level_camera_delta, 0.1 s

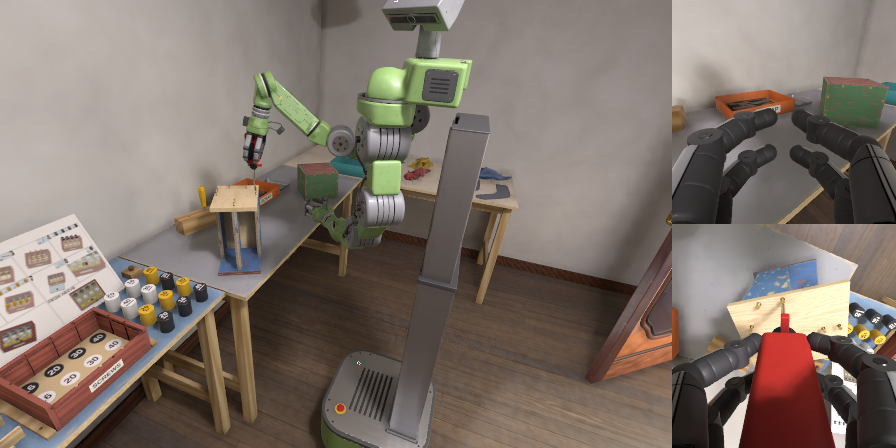R -282 382 1210, -23 97 0, -1 -1 -100, 35, tips 19 -24 145, 18 26 146, -18 24 145, -18 -25 145. L -74 640 1386, -49 0 87, 87 0 49, 11, tips 18 14 147, 18 -14 146, -18 -14 147, -18 13 146. Base. Camera 1620, 2 47 88, 100 -5 0

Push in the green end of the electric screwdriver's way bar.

R501510501500500500485t499537481i500447466m500448465r500551466 L500500500500500500501t500500500i500500500m500500500r500500500 B500500500
